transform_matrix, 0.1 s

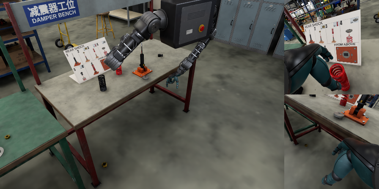R 114 -41 775, -25 23 -94, 86 50 -11, 52, tips 15 1 125, 15 92 125, 6 44 74, -10 41 66. L 495 267 1004, 22 -12 -97, -68 -73 -6, 76, tips 15 -1 125, 24 -92 126, 6 -93 125, -10 -40 66. Base. Camera -925 945 1748, 67 -44 -60, -56 -83 -3
right matrix: -0.446 0.858 -0.254 0.114 0.835 0.501 0.227 -0.041 0.322 -0.111 -0.940 0.775; gripper: 0.052; thumb: 0.015 0.001 0.125; index: 0.015 0.092 0.125; middle: 0.006 0.044 0.074; ring: -0.010 0.041 0.066
left matrix: 0.700 -0.678 0.223 0.495 -0.669 -0.732 -0.125 0.267 0.248 -0.062 -0.967 1.004; gripper: 0.076; thumb: 0.015 -0.001 0.125; index: 0.024 -0.092 0.126; middle: 0.006 -0.093 0.125; ring: -0.010 -0.040 0.066
base: 0.000 0.000 0.000

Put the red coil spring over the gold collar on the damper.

right matrix: -0.446 0.858 -0.254 0.115 0.835 0.501 0.227 -0.041 0.322 -0.111 -0.940 0.775; index: 0.015 0.092 0.126
left matrix: 0.700 -0.678 0.224 0.503 -0.669 -0.732 -0.126 0.270 0.250 -0.062 -0.966 0.975; gripper: 0.071; thumb: 0.015 -0.005 0.125; index: 0.024 -0.088 0.126; middle: 0.006 -0.088 0.125; ring: -0.010 -0.040 0.067
